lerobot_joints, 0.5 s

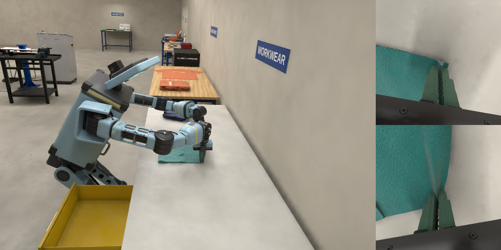R joints 108 19 -82 67 77 -89 -41, 625 -128 819, 2 0 -100, 100 -3 2, 4. L joints 103 15 -71 61 68 -94 132, 639 123 820, 2 1 -100, 100 -1 2, 4. Torso joints 367. Base. Camera 368 -1464 1614, 11 91 -39, 99 -10 5
{"right_j1.pos": 108.3, "right_j2.pos": 19.0, "right_j3.pos": -82.2, "right_j4.pos": 66.8, "right_j5.pos": 77.3, "right_j6.pos": -88.5, "right_j7.pos": -41.3, "right_grip.pos": 4, "left_j1.pos": 103.3, "left_j2.pos": 14.7, "left_j3.pos": -70.7, "left_j4.pos": 61.0, "left_j5.pos": 67.7, "left_j6.pos": -94.2, "left_j7.pos": 131.8, "left_grip.pos": 4, "t1.pos": 367.3, "forward.pos": 0.0, "left.pos": 0.0, "turn_left.pos": 0.0}

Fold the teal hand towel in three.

{"right_j1.pos": 110.5, "right_j2.pos": 25.0, "right_j3.pos": -80.9, "right_j4.pos": 82.2, "right_j5.pos": 74.7, "right_j6.pos": -90.3, "right_j7.pos": -32.3, "right_grip.pos": 0, "left_j1.pos": 103.6, "left_j2.pos": 20.9, "left_j3.pos": -68.9, "left_j4.pos": 77.5, "left_j5.pos": 66.0, "left_j6.pos": -97.0, "left_j7.pos": 140.3, "left_grip.pos": 0, "t1.pos": 367.6, "forward.pos": 0.0, "left.pos": 0.0, "turn_left.pos": 0.0}
